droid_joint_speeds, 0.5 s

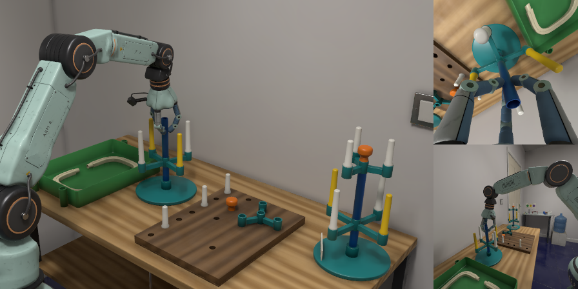R joints 14 24 72 5 63 -17, 579 -128 219, 19 0 -98, 98 2 19, 14, tips 0 -11 143, 15 10 146, -13 9 146. Torso joints 214. Base. Camera -902 -734 821, 89 26 -38, 29 -96 2

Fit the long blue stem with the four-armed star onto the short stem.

[0.00, 0.01, -0.02, 0.01, 0.02, 0.00, 0.92, 0.000, -0.042, 0.022, 0.061, 0.038, 0.044, -0.063, 0.039, 0.047, 0.000, 0.000, 0.000, 0.000]
